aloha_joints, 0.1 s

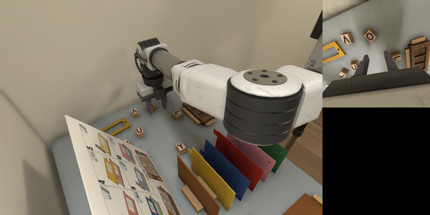R joints 1 98 101 99 84 78 -2, 577 -398 849, 0 0 -100, -99 11 0, 43. Torso joints 617. Base. Camera 812 63 1350, -34 -63 -70, -83 55 -8
[0.024, 1.711, 1.756, 1.728, 1.462, 1.367, -0.042, 0.39, 0.617, 0.000, 0.000, 0.000]

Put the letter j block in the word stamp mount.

[-0.025, 1.724, 1.755, 1.860, 1.468, 1.349, -0.159, 0.31, 0.617, 0.000, 0.000, 0.000]
